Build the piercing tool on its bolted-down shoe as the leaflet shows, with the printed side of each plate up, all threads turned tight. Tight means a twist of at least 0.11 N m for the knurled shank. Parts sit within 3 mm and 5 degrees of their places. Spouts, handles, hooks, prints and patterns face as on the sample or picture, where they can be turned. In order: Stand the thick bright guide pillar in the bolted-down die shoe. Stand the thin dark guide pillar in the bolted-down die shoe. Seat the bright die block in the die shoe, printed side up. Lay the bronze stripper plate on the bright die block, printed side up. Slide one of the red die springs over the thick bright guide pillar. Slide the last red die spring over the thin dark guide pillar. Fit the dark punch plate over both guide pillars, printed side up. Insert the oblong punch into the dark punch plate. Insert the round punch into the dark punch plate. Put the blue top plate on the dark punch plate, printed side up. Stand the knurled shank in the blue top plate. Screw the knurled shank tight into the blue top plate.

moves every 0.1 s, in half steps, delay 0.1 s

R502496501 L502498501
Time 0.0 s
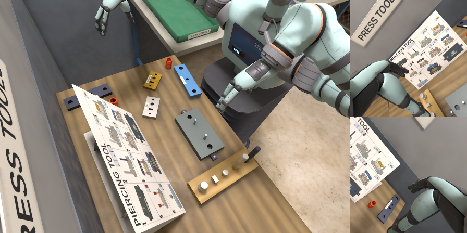C557 R467603394500600500418500443081t513490603i520589604m505590605e481594472 L546602332500600500582500557080t513510603i518411604m503410605e621580300

hold
Ri501500500
R503498503m501500500
Ri502500500m502500500 L503496503
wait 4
R504498498i500499500 L500496500
R517502488500494500500t500506501i500491501m500494500 L490486500
R536508475500488500500t500511501i500486501m500488500 L476472501
R557516459500484500500t500512501i500487500m500488500 L459456500
R573520446500478500500t500512500i500488500m500488500 L446444497
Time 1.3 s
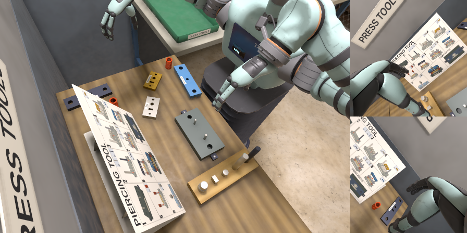C557 R472604389500600500422500438069t513498605i520578605m505581605e481595470 L542598331500600500582499557080t513510603i518411604m503410605e618579301

R581522440500474500500t500511500i500488500m500488500 L439440496
R585524438498474499500t500512500i500495500m500488500e497520435 L439442499
R586524436498474499500t500505500i500495500m500495500 L446450500
R586526436500474500500t500504500m500495500 L457460498
R586526436500474500500t500503500 L470474499
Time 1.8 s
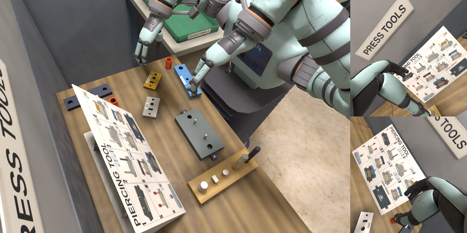C557 R494612372500600501439500421041t513512605i520565605m505566605e480597454 L526584330501600501582499557080t513510603i518411604m503410605e602573307

R586524436498474499500t500508499i500496500m500495499e514524423 L482488500
R585524438498474499500t500501500i500499500m500499500e518532422 L493494502
R585524438498472499500t499500500e524532421
R583524437498472499500t500498500i500502500e528530425
R583524436497474500500i500501500e536534421 L502498501
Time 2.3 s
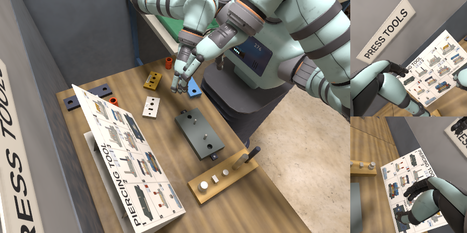C557 R518620353500600501461501408035t512515604i520563605m505563605e485602433 L522582330500600500582500557080t513510603i518411604m503410605e598572309

R585524438497474500500
R585526438498474499500
R582524438498474499500
R582524438497474500500
R582526438497474500500e564534438
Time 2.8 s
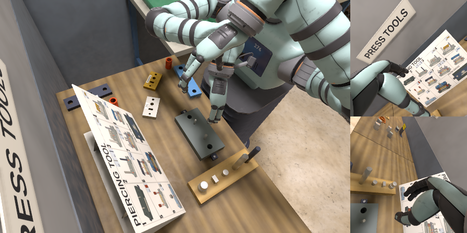C557 R541627335500600501485501401036t513515604i520563605m505563605e497609412 L522582330500600500582500557080t513510603i518411604m503410605e598572309

R582528438498474499500e568536442
R581532440497474500500
R577536444497476500500e563518458
R564538454497480500500e550498471
R546538466497484500500e534486481
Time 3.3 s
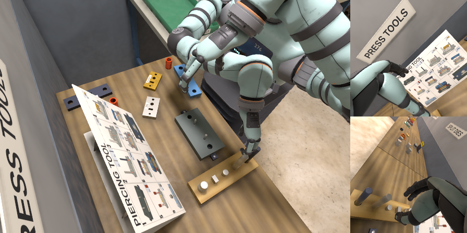C557 R564637318500600501509501400036t513515604i520563605m505563605e516615397 L522582330500600500582500557080t513510603i518411604m503410605e598572309

R527530480498490499500e519492490
R509522492498496499500e508504496
R501510498e503506500
Re500502500
R500498503
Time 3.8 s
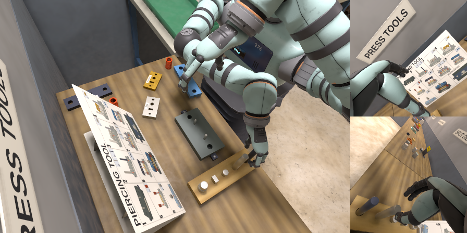C557 R569644314500600500515500401036t513515604i520563605m505563605e521614395 L522582330500600500582500557080t513510603i518411604m503410605e598571309

hold
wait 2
R499494504 L501494506
L502492507
R501494506 L502494507
hold
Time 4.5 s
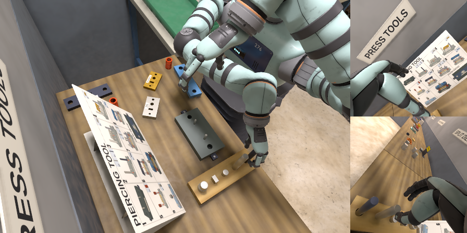C557 R569644314500600500515500401036t513515604i520563605m505563605e521614395 L522581330500600500582500557080t513510603i518411604m503410605e598571309

hold
R497516503e496500502
R497538503e491500505
R497550503e492500504
R497556503e493498502
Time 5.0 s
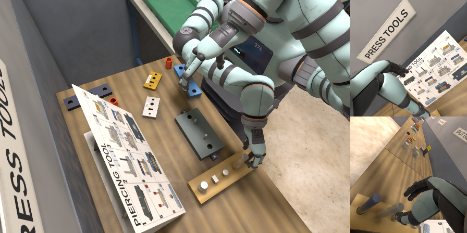C557 R568648314500600500515500401036t513515604i520563605m505563605e520613395 L522581330500600500582500557080t513510603i518411604m503410605e598571309

R500556503e497498500
R502550504e500502500
R502534504e503502500
R500522503e503500500
R500510503
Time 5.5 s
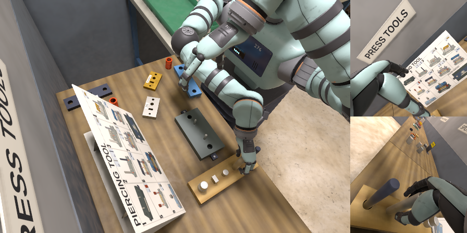C557 R568663314500600500515500401036t513515604i520563605m505563605e519613396 L522581330500600500582500557080t513510603i518411604m503410605e598571309

hold
hold
Rt500505500i500495500m500495500
hold
Ri500495500m500495500
Rt500504500i500495500m500495500
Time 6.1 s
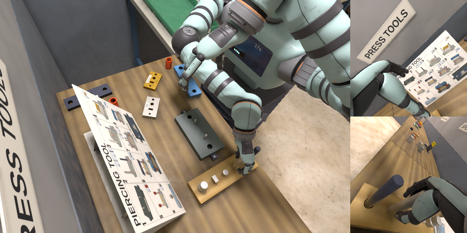C557 R568664314500600500515500401029t513518604i520560605m505560605e520613396 L522581330500600500582500557080t513510603i518411604m503410605e598571309

Rt500504500i500495500m500495500
Rt500504500i500495500m500495500
Rt500504500i500495500m500495500
Rt500504500i500495500m500495500
Rt500499500i500494500m500495500
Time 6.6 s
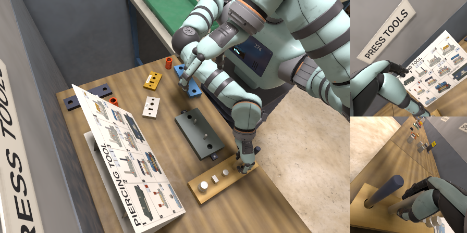C557 R568664314500600500515500401017t513523604i520553606m505552605e520613396 L522581330500600500582500557080t513510603i518411604m503410605e598571309

Ri500494500
Rt500507499i499497499m500497499
Rt501515496i499496497m500496497
Rt502520494i498494497m500494496
Rt502518494
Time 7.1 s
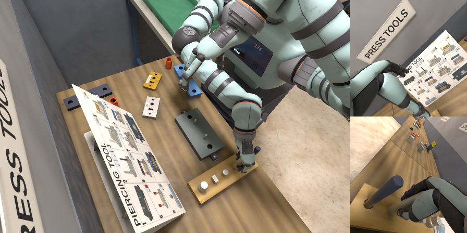C557 R568664314500600500515500401013t513523605i520549606m505549606e520613396 L522581330500600500582500557080t513510603i518411604m503410605e598571309

R500490503i499492497m499492497
R500478503i499491497
R500468503
R500462503
R501460506
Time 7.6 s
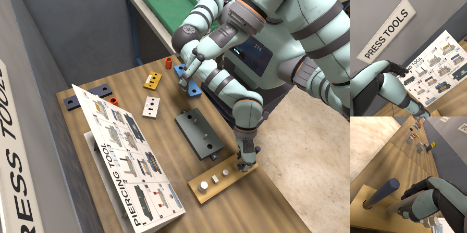C557 R568661314500600500515500401012t513525604i521550605m505549605e519611396 L522581330500600500582500557080t513510603i518411604m503410605e598571309

R501466506
R500480503
hold
hold
hold
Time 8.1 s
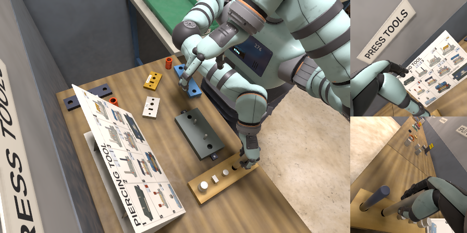C557 R568655314500600500515500401012t513525604i521550606m505549605e519608396 L522581330500600500582500557080t513510603i518411604m503410605e598571309

hold
hold
R494480511
R486468520
R468474539
R450486555500502500500
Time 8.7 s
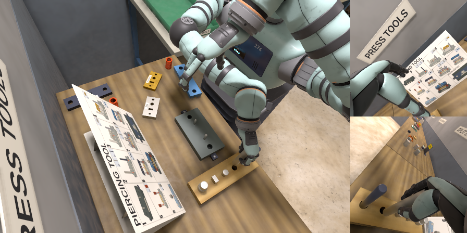C557 R566652316500600500515500401012t513526604i521550606m505549605e517606397 L522581330500600500582500557080t513510603i518411604m503410605e598571309

R441498563498504499500
R439508564t501515495i498490496m500492496
R450514555
R463516542502502501500
R477516528
